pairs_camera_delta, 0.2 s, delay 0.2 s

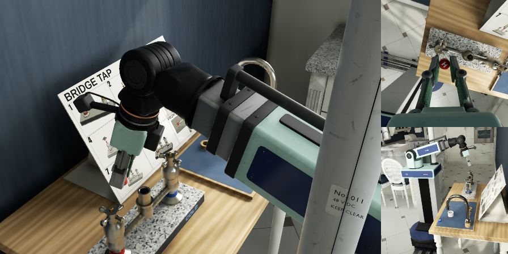R -125 85 753, -29 76 58, 21 -54 81, 20. Camera 724, 0 -83 -55

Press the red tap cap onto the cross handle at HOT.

position x=-17 y=+46 z=+9 rotation rx=-0.1 ry=-2.2 rz=-0.9 grip=-20
